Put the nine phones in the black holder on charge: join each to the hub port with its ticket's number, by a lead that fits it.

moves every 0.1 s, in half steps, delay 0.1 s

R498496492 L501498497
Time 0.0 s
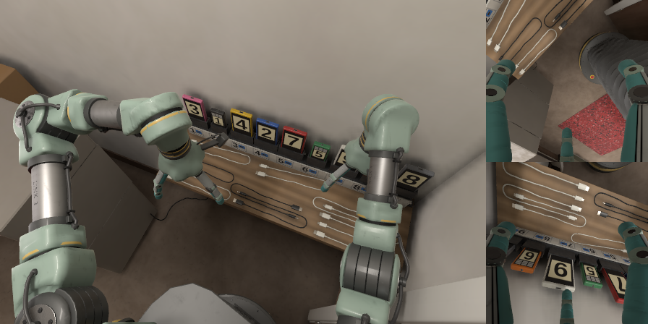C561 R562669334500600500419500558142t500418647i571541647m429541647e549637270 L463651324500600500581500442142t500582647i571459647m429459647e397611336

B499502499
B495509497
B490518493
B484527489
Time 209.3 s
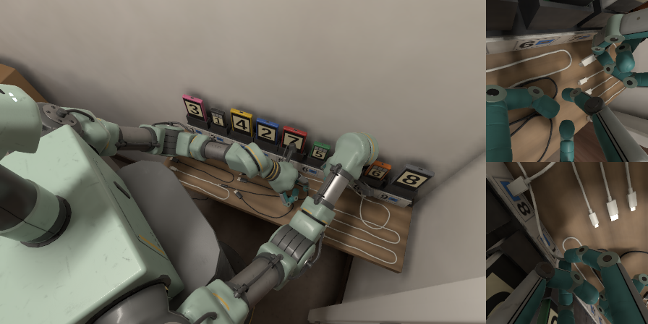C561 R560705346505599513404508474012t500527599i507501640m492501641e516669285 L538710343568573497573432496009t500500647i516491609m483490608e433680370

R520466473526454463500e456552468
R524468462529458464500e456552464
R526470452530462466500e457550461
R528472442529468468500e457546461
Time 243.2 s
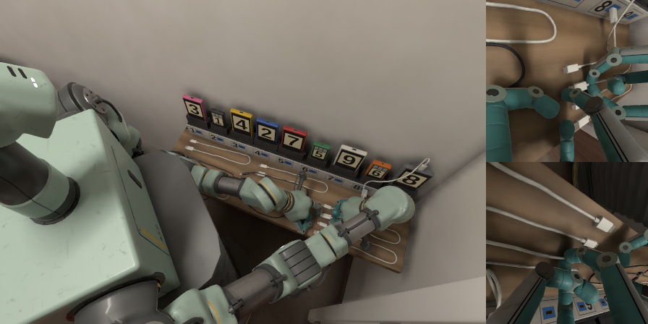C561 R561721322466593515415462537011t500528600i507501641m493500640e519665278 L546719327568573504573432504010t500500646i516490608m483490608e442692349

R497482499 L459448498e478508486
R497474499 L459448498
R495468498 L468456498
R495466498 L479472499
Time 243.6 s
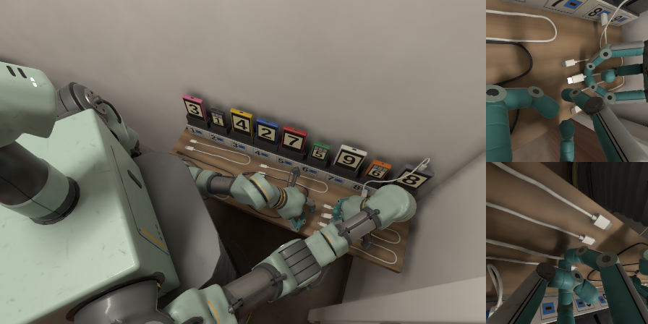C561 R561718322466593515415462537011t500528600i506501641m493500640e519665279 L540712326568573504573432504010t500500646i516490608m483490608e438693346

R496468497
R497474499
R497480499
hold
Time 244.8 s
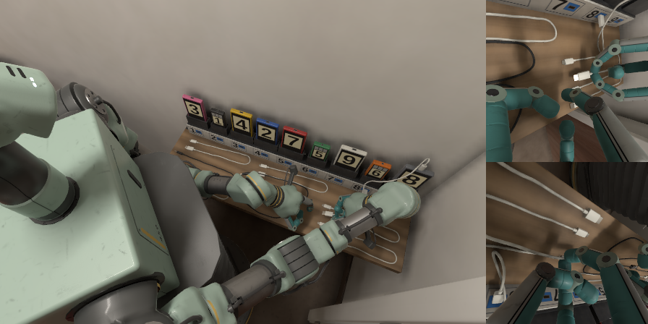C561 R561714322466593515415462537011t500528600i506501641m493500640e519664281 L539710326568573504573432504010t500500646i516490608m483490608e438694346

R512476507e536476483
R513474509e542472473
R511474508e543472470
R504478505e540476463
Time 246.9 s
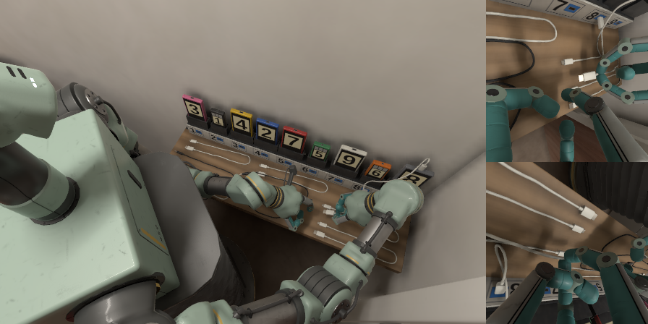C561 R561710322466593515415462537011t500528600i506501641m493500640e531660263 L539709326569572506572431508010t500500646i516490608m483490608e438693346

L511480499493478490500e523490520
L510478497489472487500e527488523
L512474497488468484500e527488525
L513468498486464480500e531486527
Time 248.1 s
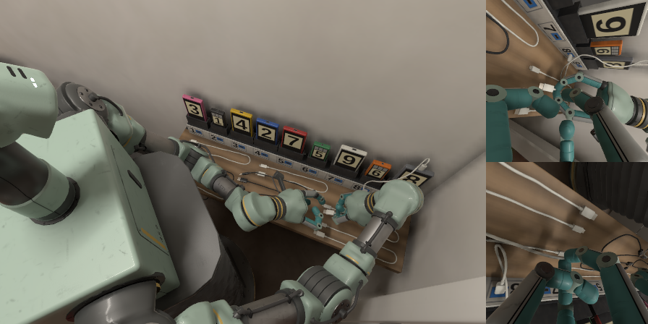C561 R561710322466593515415462537011t500528600i506501641m493500640e531660263 L546694326584546530522422558010t500500646i516490608m483490608e451686359

L502464499475480461500e527478529
L501468497475484466500e524480526
L499472498478488468500e522482523
L499476498481490474500e518484518
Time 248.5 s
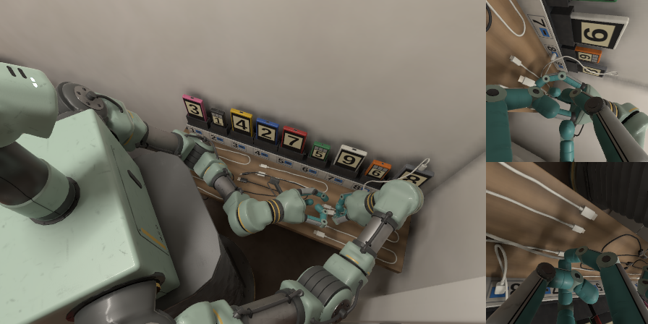C561 R561710322466593515415462537011t500528600i506501641m493500640e531660263 L547688326589533533501428570010t500500646i516490608m483490608e455683363

L497480499485494478500e514486515
L497484499489496486500e510490511
Le506494508
hold
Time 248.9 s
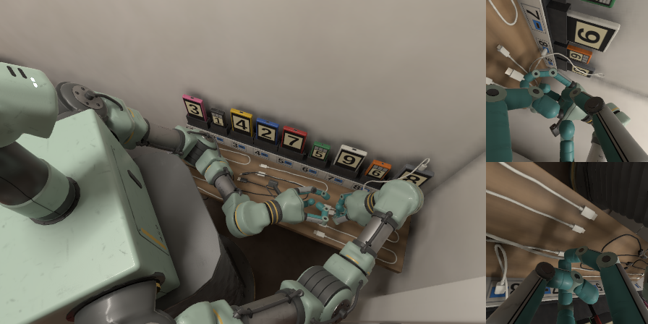C561 R561710322466593515415462537011t500528600i506501641m493500640e531660263 L546686326590526534492434574010t500500646i516490608m483490608e456682364

L498496501499500498500
hold
hold
L497498499
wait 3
L496498497
hold
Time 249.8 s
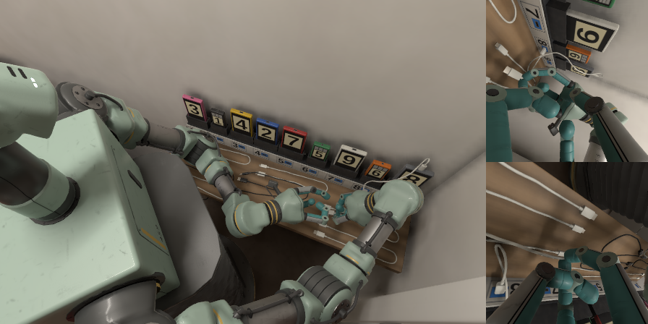C561 R561710322466593515415462537011t500528600i506501641m493500640e531660263 L546686326591526534491434575010t500500646i516490608m483490608e456682364

hold
hold
R498496501500504500500
R500494504503510501500
R503492510505522502500
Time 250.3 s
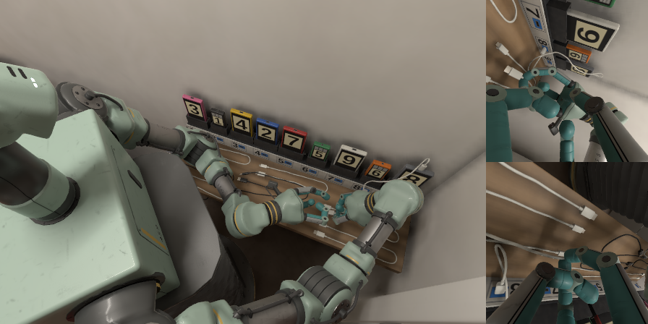C561 R561710322466593515416462538011t500528600i506501641m493500640e531660263 L546686326591526534491434575010t500500646i516490608m483490608e456682364

R505490515507530501500
R507490519508538503500
R509488522509544505500
R509488524511546504500
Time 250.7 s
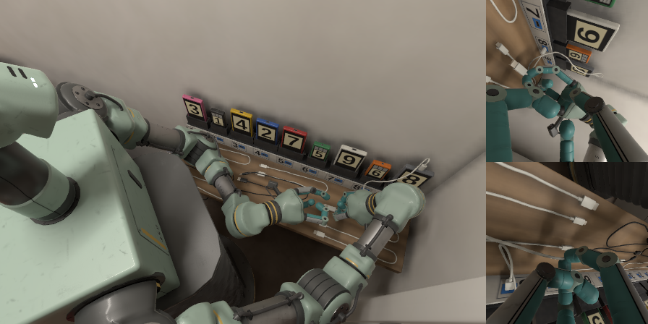C561 R562709325468591524423460550011t500528600i506501641m493500640e531661261 L546686326591526534491434575010t500500646i516490608m483490608e456682364

R510488526511548504500
R510488526511548504500
R508488525511548504500
R508488525511548504500
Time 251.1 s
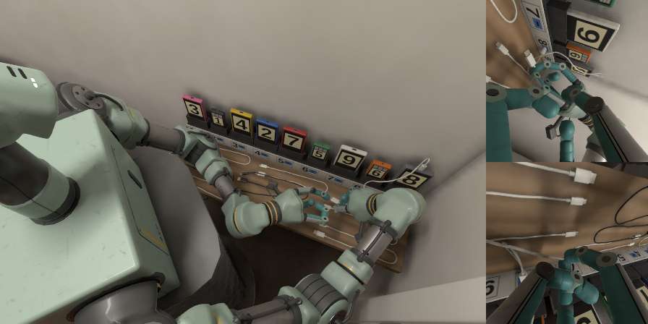C561 R564708330474589537440455566011t500528600i506501641m493500640e529664259 L546686326591526534491434575010t500500646i516490608m483490608e456682364

R509486524511546504500
R509488524511544504500e481520502
R509488522510542502500
R505492520508534503500
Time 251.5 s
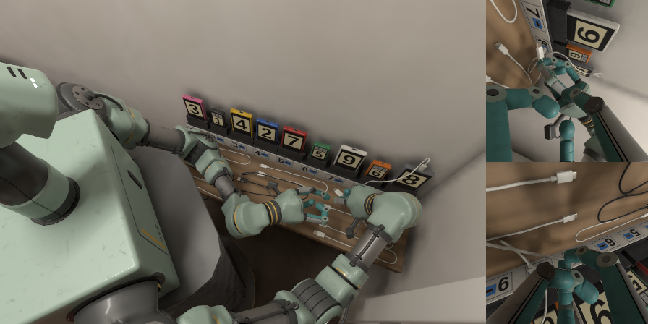C561 R567706334483586548460449576011t500528600i506501641m493500640e526668257 L546686326591526534491434575010t500500646i516490608m483490608e456682364

R502492514505524502500
R500494509503514501500
hold
hold
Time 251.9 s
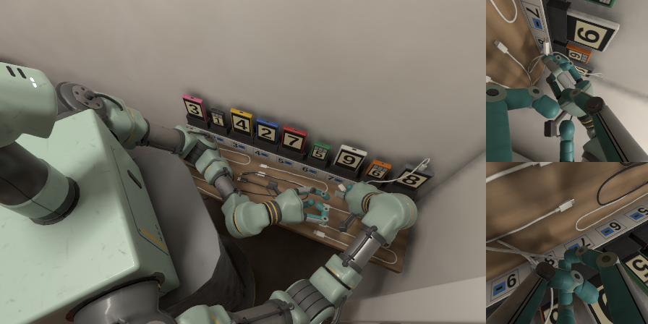C561 R568705336489584552471447579011t500528600i506501641m493500640e524670257 L546686326591526534491434575010t500500646i516490608m483490608e456682364

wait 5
R498498501
hold
hold
hold
hold
R502494499500502500500
R512488503501508502500e501494515
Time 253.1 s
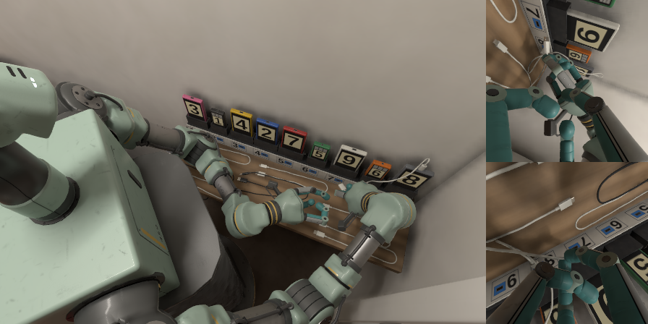C561 R568705337489584552471447580011t500528600i506501641m493500640e524670258 L546686326591526534491434575010t500500646i516490608m483490608e456682364

R529482504504518503500e500494527
R546476504506528504500e498492537
R560474500506536504500e495492540
R570476493509544505500e490494545
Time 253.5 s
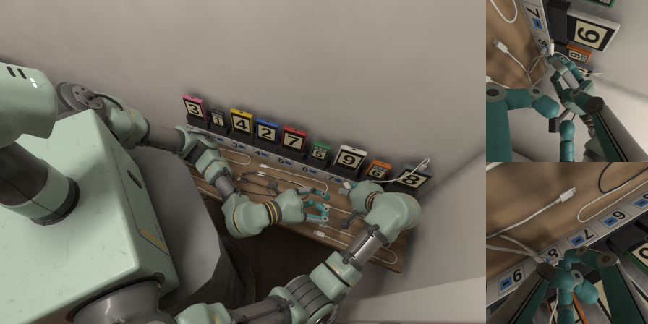C561 R573703337493583555480445581011t500528600i506501641m493500640e524669262 L546686326591526534491434575010t500500646i516490608m483490608e456682364

R574482482509550505500e484498545
R573492472512554506500e478506542
R566506462511554504500e471512536
R555518453511554504500e465518533
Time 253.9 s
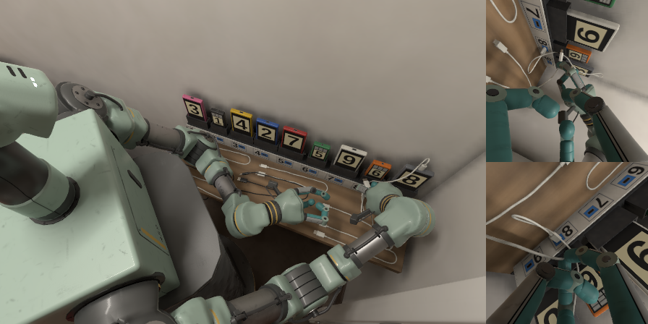C561 R586700335506580560504440580011t500528600i506501641m493500640e520670268 L546686326591526534491434575010t500500646i516490608m483490608e456682364

R545528450510550502500e462522527
R534532450509544500500e462522523
R521532456506534499500e466520517
R511524468504524500500e475512512
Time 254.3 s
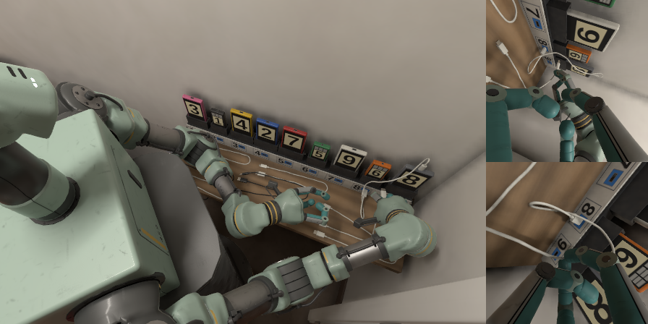C561 R594705327521577561526436572011t500528600i506501641m493500640e514674272 L546686326591526534491434575010t500500646i516490608m483490608e456682364

R504514480502514499500
hold
hold
hold
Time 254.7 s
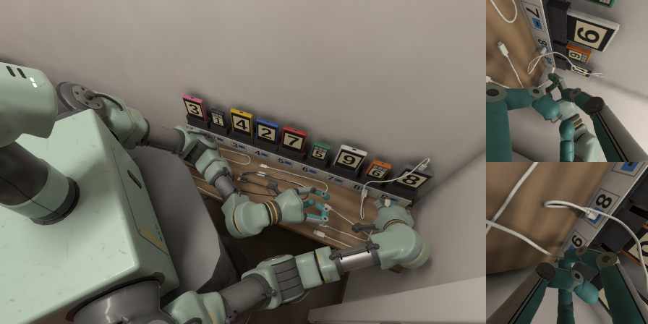C561 R595708324526576560531435569011t500528600i506501641m493500640e512675273 L546686326591526534491434575010t500500646i516490608m483490608e456682364

hold
R514514493 L512494501
R530530488502500499500 L530488503
R531530485 L563480505
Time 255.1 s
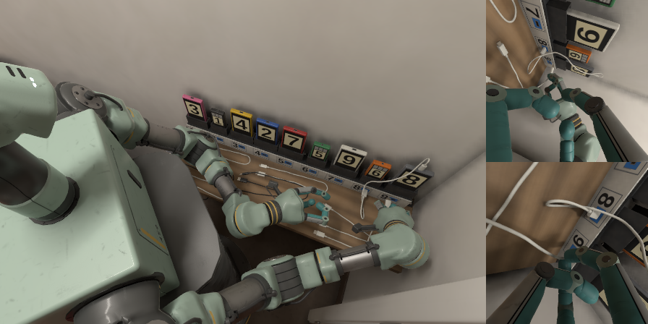C561 R597710323527576560531435569011t500528600i506501641m493500640e513674272 L548685326591526534491434575010t500500646i516490608m483490608e457681364

L592474507
L616468511
L627466510e592430484
L633462513e595422481
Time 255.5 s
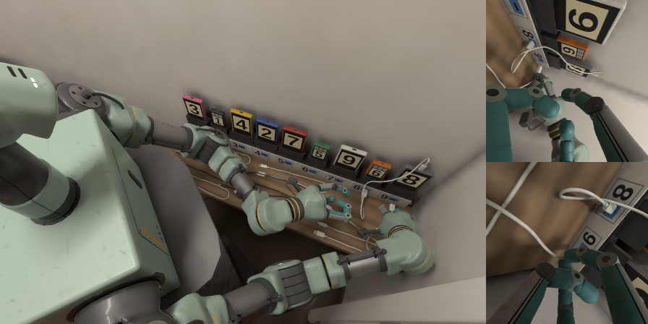C561 R600713322527575560531434568011t500528600i506501641m493500640e515673270 L565682327591526534491434574010t500500646i516490608m483490608e469674362

L633462513e593416477
L630462513500498500500e586416467
L621466511
L597472507
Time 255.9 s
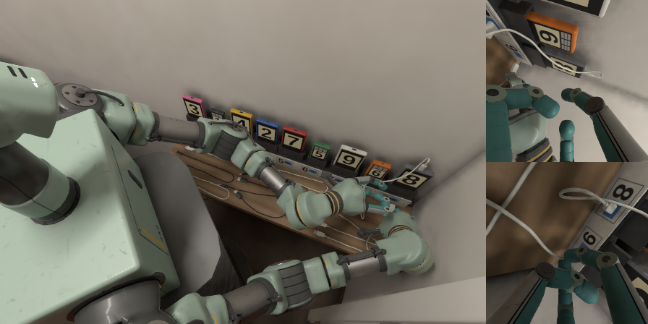C561 R600713322527575560531434568011t500528600i506501641m493500640e515673270 L587676329590526535490434574010t500500646i516490608m483490608e483661357

L568478507
L538486504
hold
R496496502 L503494501
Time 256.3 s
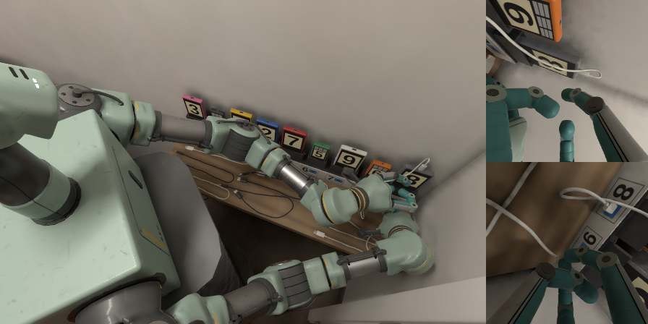C561 R600713322527575560531434568011t500528600i506501641m493500640e515673270 L596674330590526535490434574010t500500646i516490608m483490608e488654353

hold
hold
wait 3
L495496503
hold
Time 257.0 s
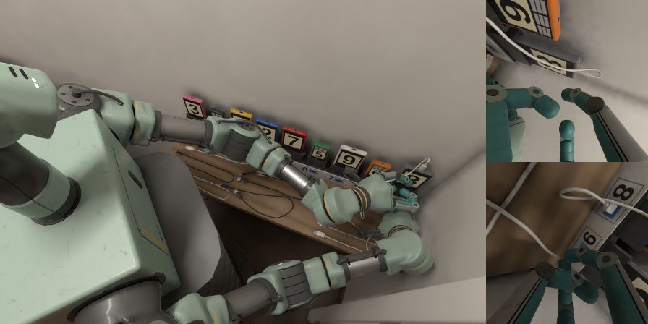C561 R600713322527575560531434568011t500528600i506501641m493500640e515673270 L596674330590526535490434574010t500500646i516490608m483490608e488654353

hold
hold
R497504504505504502500 L493504503496500497500
R498512505510506502500 L487514506492502493500
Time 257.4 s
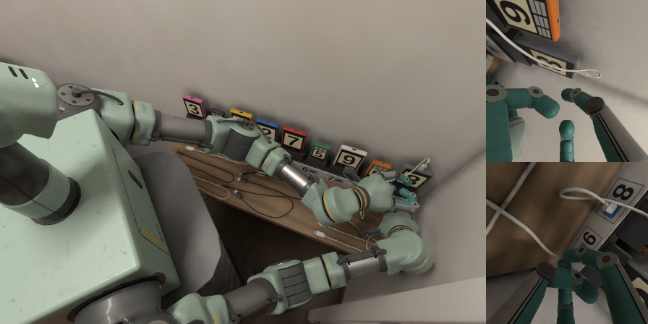C561 R600713322527575560532434568011t500528600i506501641m493500640e515673270 L596674330590526535490434574010t500500646i516490608m483490608e488655354

R500518509516508501500 L478530510486502485500
R502520513516510501500 L470544512481502478500
R503514512513508500500 L461558516474502475500
R503506510 L458568518471502472500
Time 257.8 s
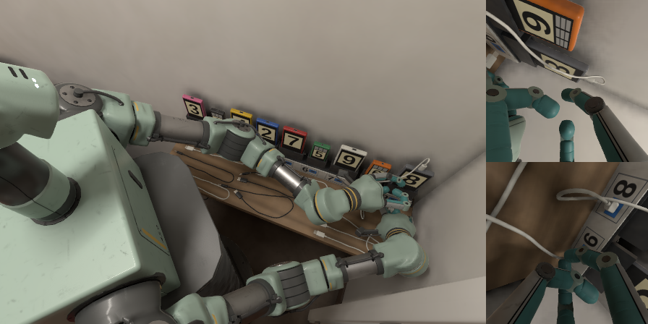C561 R601716324529570565536429561011t500528600i506501641m493500640e514674269 L593680332593520532485443580010t500500646i516490608m483490608e483661357

L458568518470502470500
L460564517473502471500
R496496502500500500500 L466550512478502477500
L475536508486502485500
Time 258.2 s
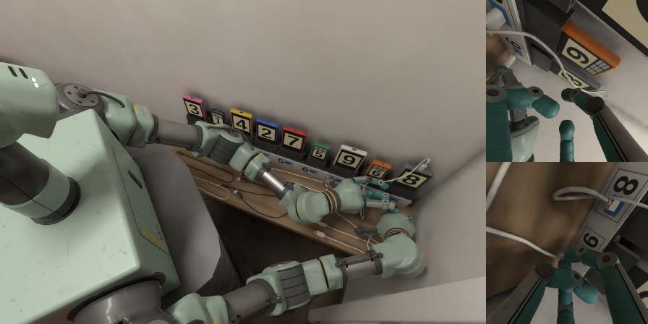C561 R601717325530569566536428559011t500528600i506501641m493500640e515674269 L587691334595510528478459588010t500500646i516490608m483490608e475669358

L485518505491502491500
hold
L496500502
Le507492501
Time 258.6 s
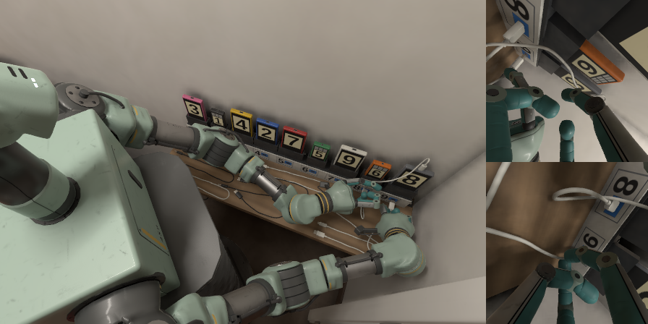C561 R601717325530569566536428559011t500528600i506501641m493500640e515674269 L585693335596507527477463590010t500500646i516490608m483490608e473671359

hold
hold
R497496499
hold
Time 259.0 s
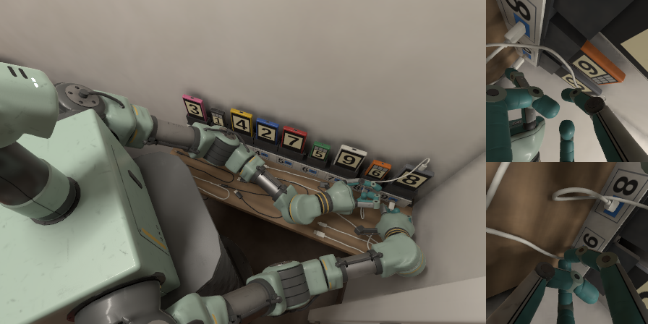C561 R601717325530569566536428559011t500528600i506501641m493500640e515674270 L585694335596507527477463590010t500500646i516490608m483490608e474670359

hold
hold
hold
L498496501
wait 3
R498494501
R497494504
R498494505
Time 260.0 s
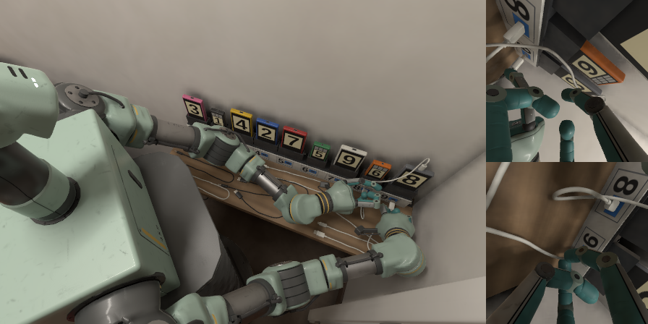C561 R601717325530569566536428559011t500528600i506501641m493500640e515674270 L585693335596507527477463590010t500500646i516490608m483490608e474670359

R499494507
R500494509
R501496511
R502496513
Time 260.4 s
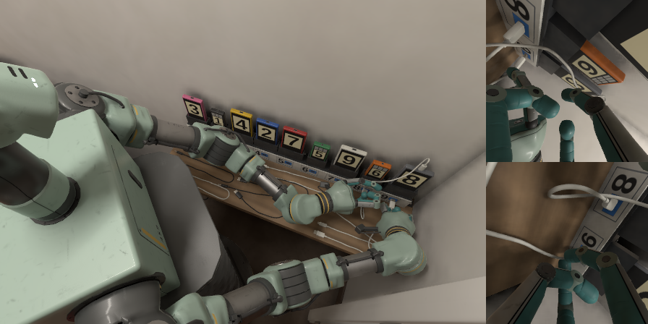C561 R602716326530569566536428559011t500528600i506500641m493500640e515673270 L585693335596507527477463590010t500500646i516490608m483490608e474670359

R502494513
R502492514
R502494513
R502494513i491501496
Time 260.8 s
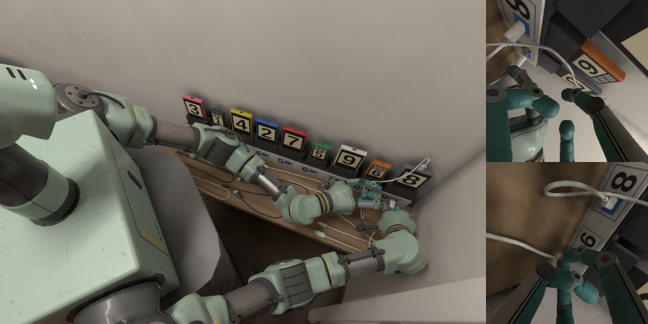C561 R603716327530569566536428559012t500528600i506498640m493497639e516672270 L585693335596507527477463590010t500500646i516490608m483490608e474670359

Rt500500501
Ri492503497
Rt500500502m509504497
Rt500500501
